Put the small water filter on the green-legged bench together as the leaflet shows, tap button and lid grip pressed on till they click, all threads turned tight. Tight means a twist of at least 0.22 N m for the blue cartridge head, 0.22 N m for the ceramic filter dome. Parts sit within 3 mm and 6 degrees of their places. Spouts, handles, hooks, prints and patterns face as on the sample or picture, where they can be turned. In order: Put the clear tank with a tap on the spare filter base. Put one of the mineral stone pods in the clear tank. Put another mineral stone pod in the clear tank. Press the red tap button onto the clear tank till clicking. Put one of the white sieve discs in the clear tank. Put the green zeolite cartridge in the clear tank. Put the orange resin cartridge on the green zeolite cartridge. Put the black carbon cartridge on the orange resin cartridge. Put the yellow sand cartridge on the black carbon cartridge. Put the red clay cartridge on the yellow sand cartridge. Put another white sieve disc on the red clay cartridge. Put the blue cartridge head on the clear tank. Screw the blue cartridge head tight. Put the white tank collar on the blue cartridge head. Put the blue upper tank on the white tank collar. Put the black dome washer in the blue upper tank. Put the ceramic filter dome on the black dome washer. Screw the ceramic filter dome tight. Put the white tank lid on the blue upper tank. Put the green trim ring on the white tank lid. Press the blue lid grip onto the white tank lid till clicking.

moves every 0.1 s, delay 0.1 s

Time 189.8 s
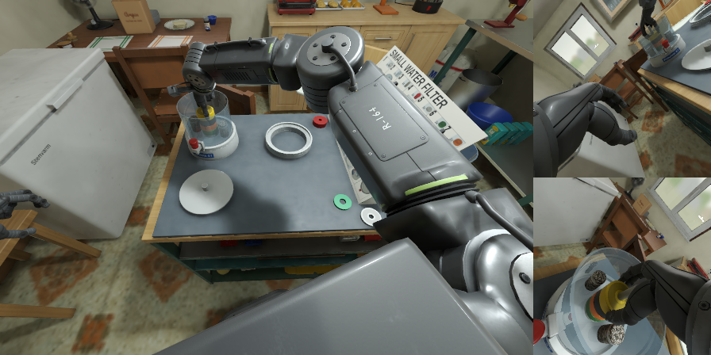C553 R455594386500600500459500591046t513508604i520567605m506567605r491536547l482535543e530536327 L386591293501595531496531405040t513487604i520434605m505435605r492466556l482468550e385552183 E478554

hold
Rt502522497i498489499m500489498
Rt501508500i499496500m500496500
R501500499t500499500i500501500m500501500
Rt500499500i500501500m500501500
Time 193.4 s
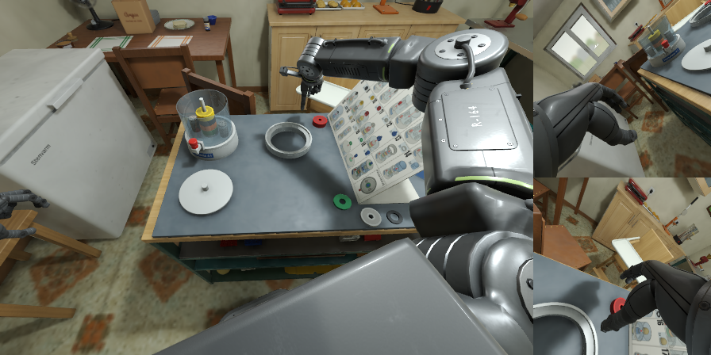C553 R545601409500600500535500594075t513495605i520583606m506583605r492534555l482533550e578539326 L386591293501595531496531405040t513487604i520434605m505435605r492466556l482468550e384552183 E478554

R540524509501510500500e501513501
R528517506501507499500
R515508503501504499500
hold
R502500499
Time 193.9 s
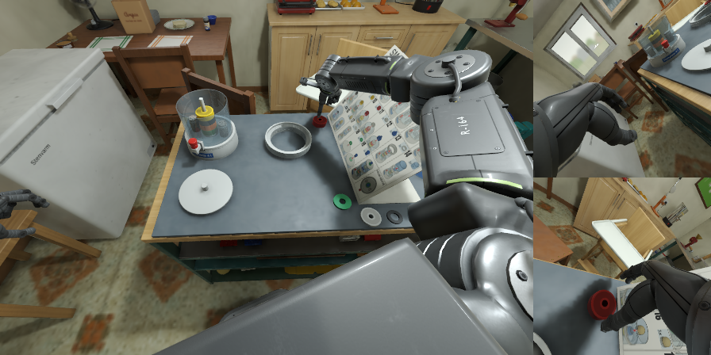C553 R559610413500600500546500589075t513495605i520583606m506583605r492534555l482533550e579543326 L386591293501595531496531405040t513487604i520434605m505435605r492466556l482468550e384552183 E478554

hold
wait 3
R499500499
hold
R499500499
hold
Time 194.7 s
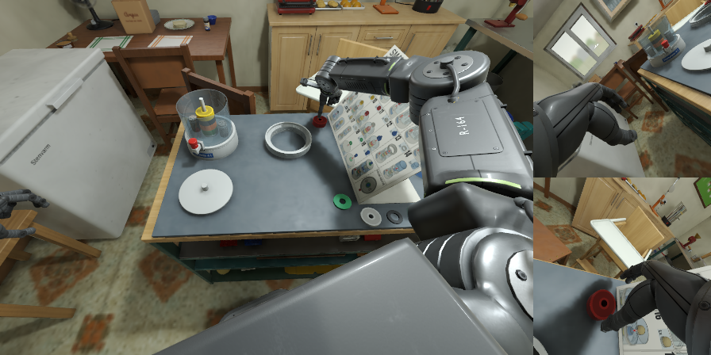C553 R559610413501600500547500588075t513495605i520583606m506583605r492534555l482533550e579543326 L386591293501595531496531405040t513487604i520434605m505435605r492466556l482468550e384552183 E478554

R500499499
hold
R500500499t500503500i500498500m500497500
R501507499t500505500i500496500m500494500
R501516498i500496500e499515502
R501523498500500501500t500504500i500496500m500494500
R501527498t500504500i500496500m500495500
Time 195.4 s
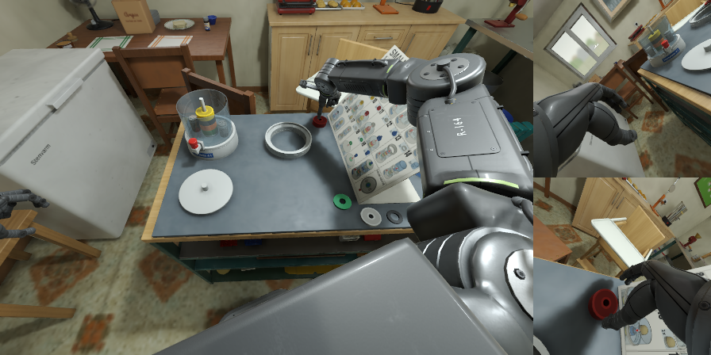C553 R559613413501600500547500588067t513499605i520580606m506578605r492534555l482533550e578545326 L386591293501595531496531405040t513487604i520434605m505435605r492466556l482468550e384552183 E478554

R501525498t500505500i500496500m500495500
R501520498i500496500m500495500
R500512498t500504500i500496500m500495500
Rt500504500i500496500m500495500
Rt500504500i500496500m500495500
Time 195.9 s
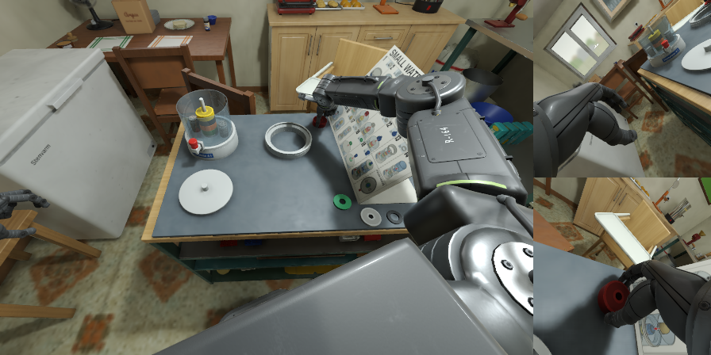C553 R559623412500600500547500588054t513505605i520574606m506571605r492534555l482533550e577551327 L386591293501595531496531405040t513487604i520434605m505435605r492466556l482468550e384552183 E478554

Rt500501500i500496500m500501500
Rt500499500i500496500m500501500
Ri500495500
Rt500501500i499500500
Rt500512499i499496499m500495499r500500499l500500499
Rt501523497i499492499m500490498r500500497l500500498
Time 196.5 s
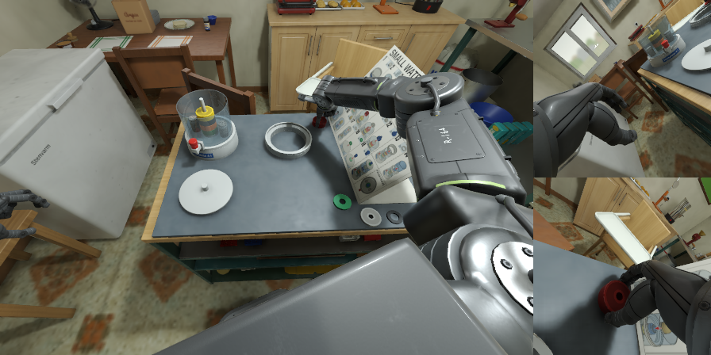C553 R559623412500600500547500588051t513505605i520568606m505571605r492534555l482533550e577551327 L386591293501595531496531405040t513487604i520434605m505435605r492466556l482468550e384552183 E478554

Rt502529495i499487498m499487497l501500498
Rt502527495i499486498l501500498
Rt502528494i499484497m500485497r500500498l501501498
Rr500500498
R500497499r500500498l500500498
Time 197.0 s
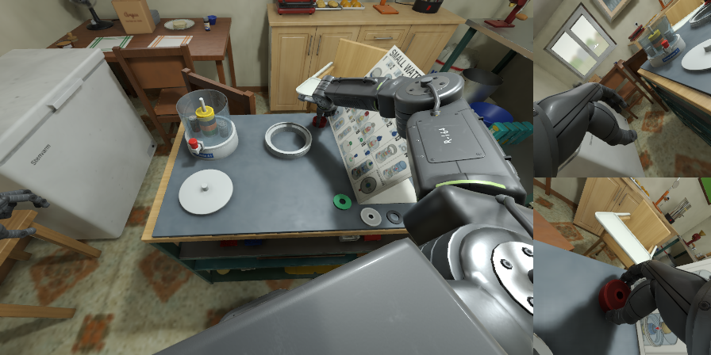C553 R559623412500600500547500588046t513510604i520568605m505568605r492534552l483533547e577551327 L386591293501595531496531405040t513487604i520434605m505435605r492466556l482468550e384552183 E478554

R496488498500499500500r500500498l500500498
R490476496500497500500
R476463492500493500500r500500498l500500498
R462455489500490500500e501473498
R451449486500487500500
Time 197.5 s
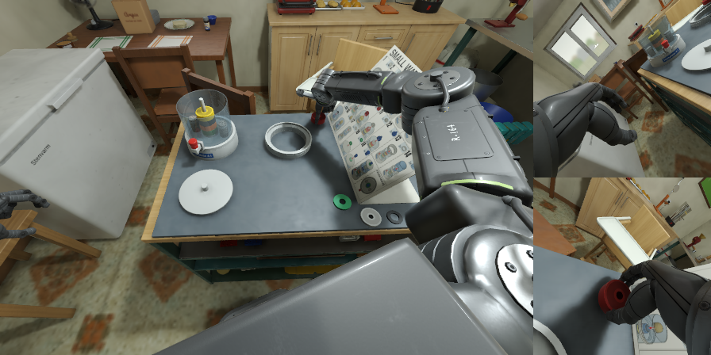C554 R555617411500600500544500590046t513509605i521567605m505568605r492534549l482534545e579548326 L386591293501595531496531405040t513487604i520434605m505435605r492466556l482468550e384552183 E478554

R446446485500485500500
R444445484499485500500r500501499l500501499
R443446484499485500500
R442448483499484500500e481477502
R441450483500483500500e477476502
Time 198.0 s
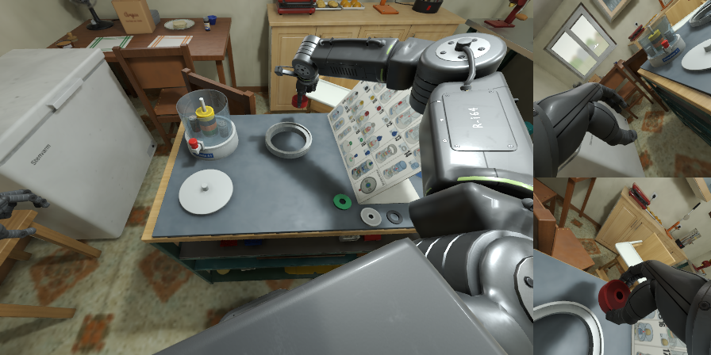C553 R532594405500600500524500597046t513509605i521567605m505568605r492534548l482534543e576536326 L386591293501595531496531405040t513487604i520434605m505435605r492466556l482468550e384552183 E478554

R438454483500483501500t503528494r499501499l500501500e473478502
R436458482500484501500
R433463481500484501500
R432468481500485500500
R429475480500485500500e453490501
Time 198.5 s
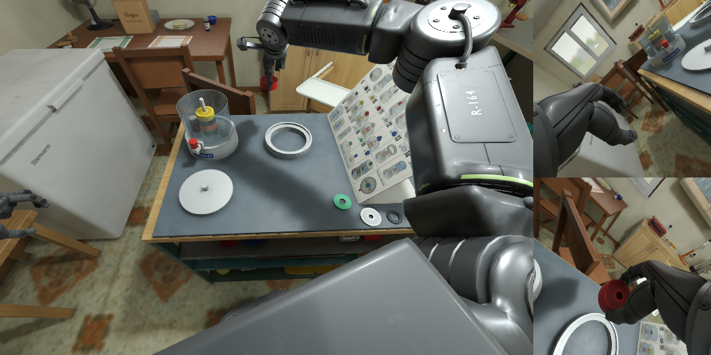C553 R504574398500600500499500600046t513509605i521567605m505568605r491535547l481535543e564527327 L386591293501595531496531405040t513487604i520434605m505435605r492466556l482468550e384552183 E478554

R427481480500485500500e448493499
R426487479500485501500e446499498
R427492479500484501500e445503496
R434504481500484501500e450509495
R444516484501484501500
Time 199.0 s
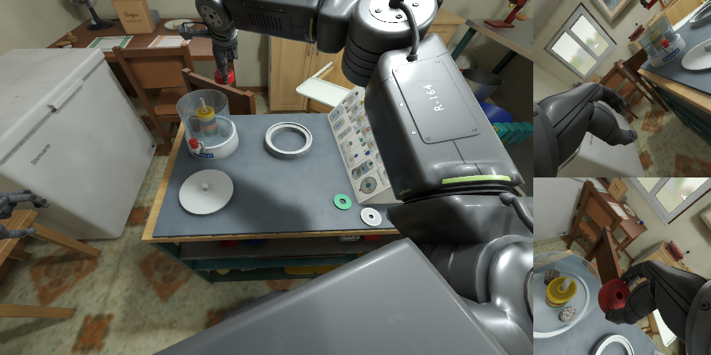C553 R472566390500600499476501597046t513509605i521567605m505568605r491535547l481535543e542525327 L386591293501595531496531405040t513487604i520434605m505435605r492466556l482468550e385552183 E478554

R463524489501487501500
R482526494500491501500
R495518497
hold
hold
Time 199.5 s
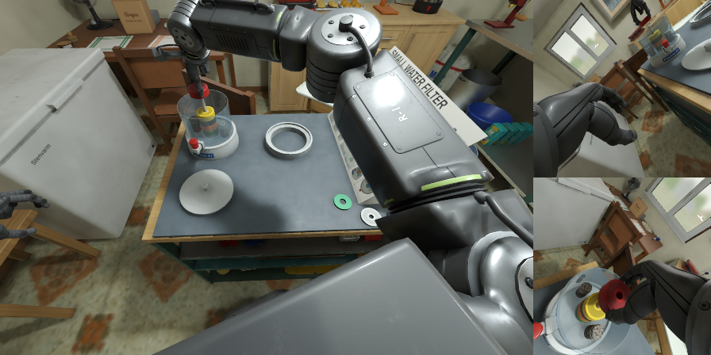C553 R456575386500600499459501591046t513509605i521567605m505568605r491535547l481535543e532531326 L386591293501595531496531405040t513487604i520434605m505435605r492466556l482468550e385552183 E478554

R502500499
hold
hold
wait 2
R503499500
hold
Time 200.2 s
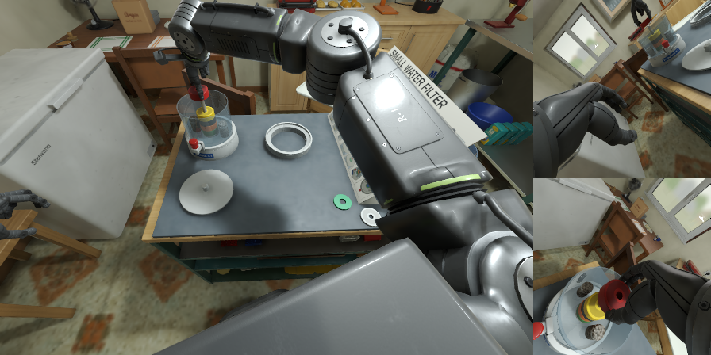C553 R456576386500600499459500591046t513509605i521567605m505568605r491535547l481535543e532531327 L386591293501595531496531405040t513487604i520434605m505435605r492466556l482468550e385552183 E478554

hold
hold
R502500499
R502502499
R502504499501500499500
R502505500
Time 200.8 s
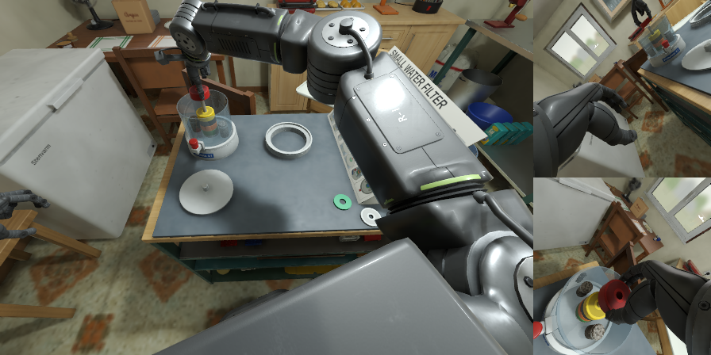C553 R456576386500600499459500591046t513509605i521567605m505568605r491535547l481535543e532531327 L386591293501595531496531405040t513487604i520434605m505435605r492466556l482468550e385552183 E478554

R501505500
R501506500500500499500
R501506499
R501506499
R502505499
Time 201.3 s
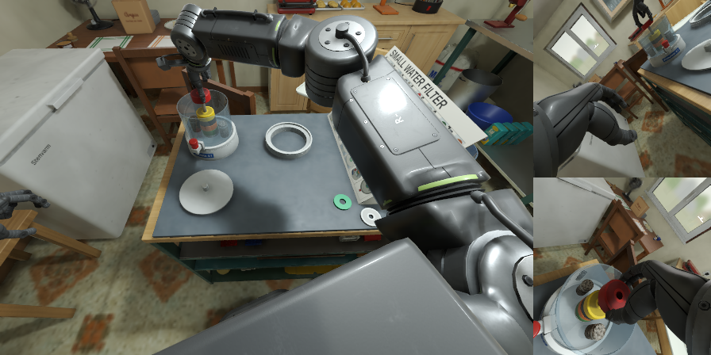C553 R456579386502600500459501591046t513509605i521567605m505568605r491535547l481535543e531532327 L386591293501595531496531405040t513487604i520434605m505435605r492466556l482468550e385552183 E478554

R502503499
hold
R501500499t501528494r500501500
hold
hold
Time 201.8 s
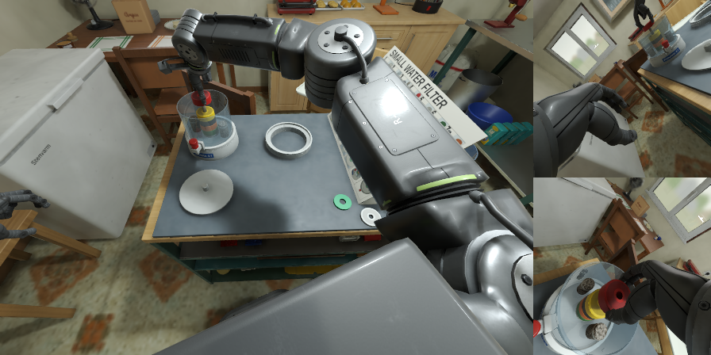C553 R456581386502600500459501591046t513509605i521567605m505568605r491536547l481535543e532533327 L386591293501595531496531405040t513487604i520434605m505435605r492466556l482468550e385552183 E478554

hold
hold
hold
R501499498
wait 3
R502508499
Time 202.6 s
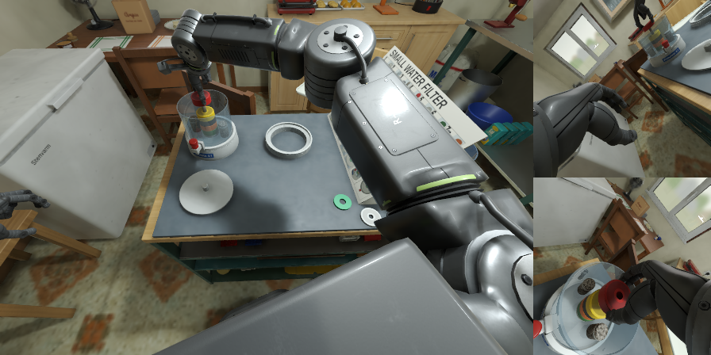C553 R456581386502600500459501591046t512509605i521567605m505568605r491536547l481535543e531533327 L386591293501595531496531405040t513487604i520434605m505435605r492466556l482468550e385552183 E478554

R502516499
R502522499
R501521500
R502514499
R501506499
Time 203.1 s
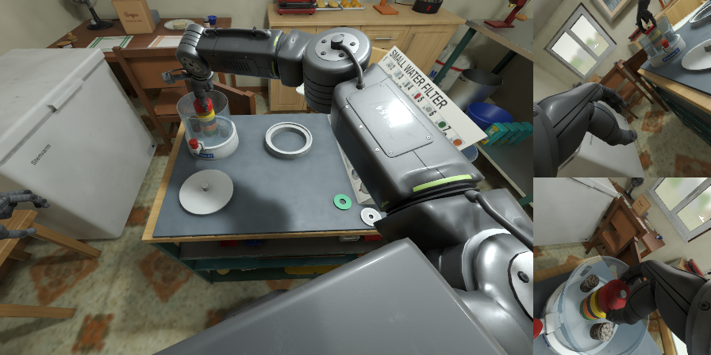C553 R456587386502600500459501591046t512509605i521567605m505568605r491536547l481535543e532536327 L386591293501595531496531405040t513487604i520434605m505435605r492466556l482468550e385552183 E478554

R502501499
hold
hold
Rt501515498i498492499m500493498 L512500500499505501500t500506500i500495500m500494500
R501500499t501500500i500499500m500499500 L525501501498510501500t500512500i500489500m500489500
Rt500499500i500501500m500501500 L542502502497517501500t500516500i500484500m500484500
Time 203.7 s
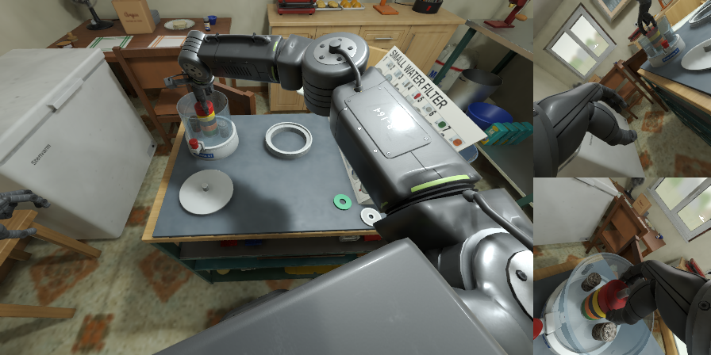C553 R456589386502600500459501591046t512509605i520567605m505568605r491536547l481535543e532537328 L387591293501595531495531405042t513488604i520433605m505433605r492466556l482468550e385552183 E478554

R502497499t500499500i500502500m500502500e498498499 L555502503497522502500t500513500i500487500m500487500
R502486499t500499500i500502500m500502500e498492498 L567503504496527502500
R505473498t500498500i500503500m500503500e503486498 L574504505495530502500
R520464494501499501500t500493500i500508500m500508500r500498502l500498502e525478501 L577505505495532502500
R539464489503498502500t500490500i500511500m500511500r500498503l500499503e550475504 L579505505495532502500
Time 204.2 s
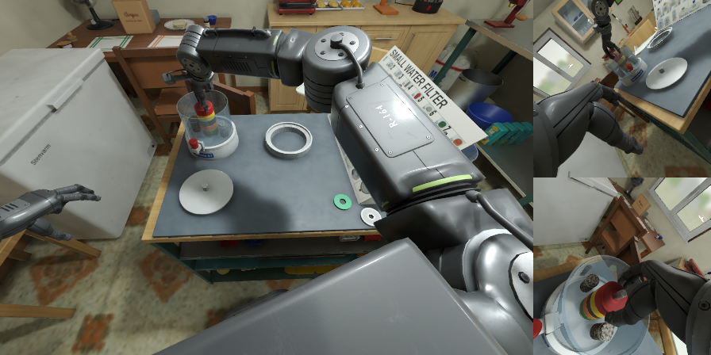C553 R456585386502600500459501591052t513506605i521570605m505571605r491536547l481535543e532535327 L411593294507597524463525411076t512505605i520416605m505417605r492466556l482468550e381549191 E478554

R559469484504497502500t500492500r500498506l501498504e573475502 L580504504495532502500
R571474480504496503500t500496500l501500502e583480497 L581504504495532503500
R577478478504496503500i499501500l500500501e588487490 L580504504496533503500
R578479477504496503500r500500502l500500501e587494483 L579505504496533504500
R578480477504496503500t500501500r500500502e583500477 L579505505497532504500e519486589
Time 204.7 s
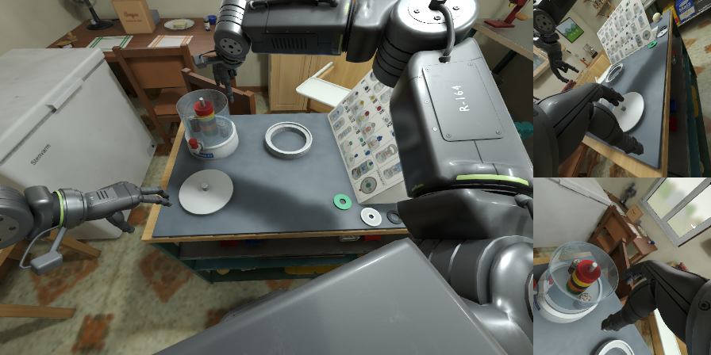C553 R479572380498600507455493589072t512496605i520581605m505582605r491534553l482534547e561525327 L444595296512599511424516437076t512505605i520416605m505416605r492466556l482468550e377544219 E478554

R577480477504496503500l500500501 L580505504498532505500e528488591
R578480477504496502500l500500501 L580505504499532505500e540493590
R578480477504496502500r500500501l500500501 L580505504500532505500e550497586
R577480477504496503500 L580505504500532505500e558503580
R577480477504496503500l501500501 L578504503499531505500e565508572
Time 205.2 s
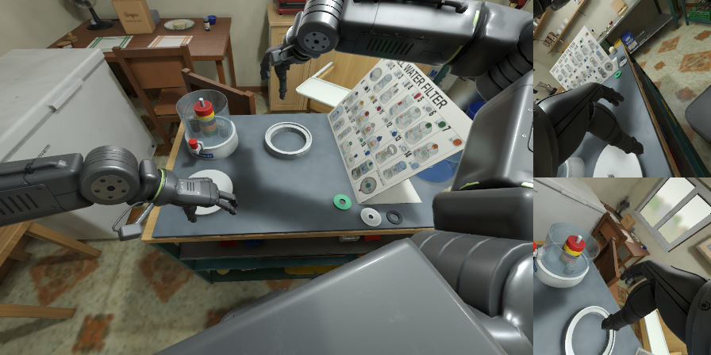C554 R513563370493599514451484586071t513497605i520581605m505582605r491534555l481533548e597528313 L478598298507600503402507481076t512505605i520416605m505416605r492466556l482468550e390539258 E478554

R577480476504496503500 L571504502499529504500e566511560
R576480476505496503500 L561503502500525503500e561510546
R575480477505496503500 L546502501500519502500
R574480477504497503500l500499501 L532501500500513501500
R568481479504497502500 L517501500
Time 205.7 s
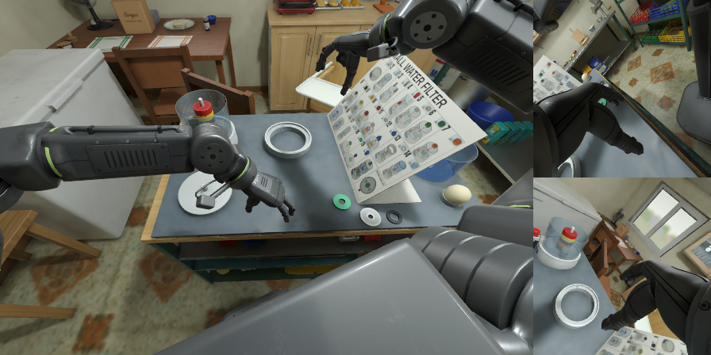C554 R545554361486597521447475581071t513497605i520581605m505582605r491534556l482533549e619544289 L507600299500600500402500522076t512505605i520416605m505416605r492466556l482468550e416542282 E478554

R559483481503497502500
R545488486503498501500
R532491490502498501500
R518495494
hold
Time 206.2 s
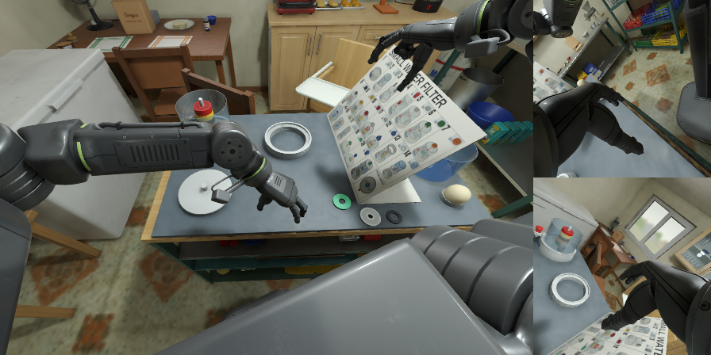C553 R569548354482595525445469577071t513497605i520581605m505582605r491534556l482532550e624556275 L511600300500600500404500527076t512505605i520416605m505416605r492466556l482468550e420543285 E478554

R502499498
hold
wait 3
R498499498 L498499498
hold
R498498498
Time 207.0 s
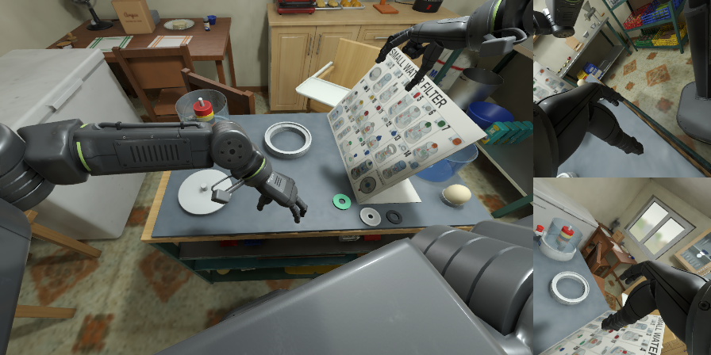C554 R571548354482595525444469577071t513497605i520581605m505582605r491534556l482532550e625557274 L511600300500600500404500527076t512505605i520416605m505416605r492466556l482468550e420543285 E478554

hold
R499499498
hold
B500499499
B501493492
L500500499 B502482479
